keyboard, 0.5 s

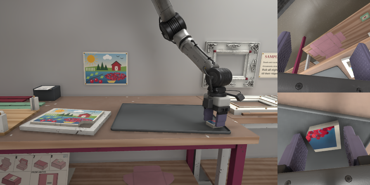R 305 265 708, 0 100 0, 30 0 -95, 59. L -257 16 270, 0 100 0, -70 0 71, 94. Base. Camera 292, 0 21 98, 100 -1 0

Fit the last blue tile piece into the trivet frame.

R> f1 x13
